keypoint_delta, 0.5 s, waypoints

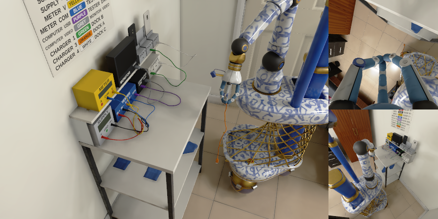R 255 819 950, -20 91 -37, 42 42 81, 3, tips 0 -8 145, 10 3 146, -10 4 146. Base. Camera 1749, -3 67 74, 100 4 0

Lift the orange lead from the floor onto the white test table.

R500452500502503504498499496t500501499i493499497m506499497 B500500500
